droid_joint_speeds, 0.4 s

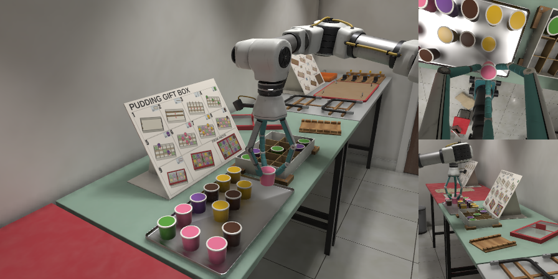R joints 111 26 -96 104 -80 86 10, 466 10 101, 0 1 -100, -38 -92 -1, 40, tips 0 -26 199, 23 13 199, -23 13 199. Torso joints 233. Base. Camera 204 710 482, 50 -79 -37, -85 -52 -4

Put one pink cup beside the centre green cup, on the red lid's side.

[0.01, 0.45, -0.07, -0.15, 0.01, 0.11, -0.43, 0.86, 0.000, 0.000, 0.000, 0.000, 0.000, 0.000, 0.000, 0.000, 0.000, -0.001, 0.000, 0.000, 0.000]
